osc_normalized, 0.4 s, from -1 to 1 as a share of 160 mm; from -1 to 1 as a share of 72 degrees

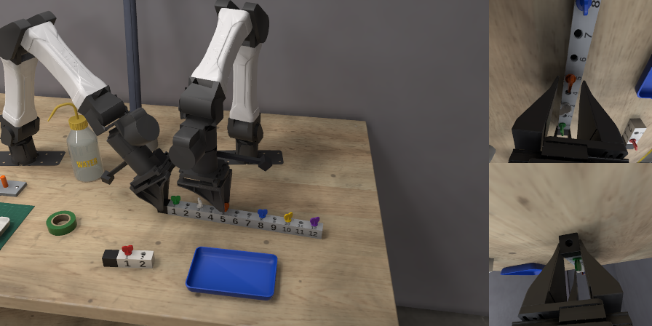R 278 94 20, 15 59 -79, -97 25 0, 25. L 312 241 46, 1 0 -100, 95 -30 1, 32. Camera 1117 256 710, -82 3 -57, 3 100 1

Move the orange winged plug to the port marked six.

[0.000, 0.000, 0.000, 0.000, 0.000, 0.000, 0.62, 0.000, 0.000, 0.000, 0.000, 0.000, 0.000, 1.00]
